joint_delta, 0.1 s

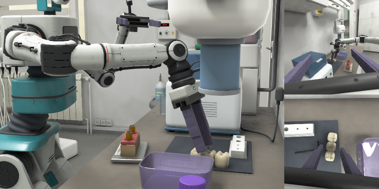R joints 81 54 -82 84 -112 78 53, 601 -388 899, 33 -14 -94, -38 -93 0, 57. L joints 30 40 20 125 -67 78 -13, 394 175 1230, 35 -93 -7, -93 -35 7, 128. Torso joints 343. Base. Camera 512 -1358 1203, -8 98 -17, 100 8 -1

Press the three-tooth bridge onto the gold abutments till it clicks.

R486490497481494482496500 B500500500
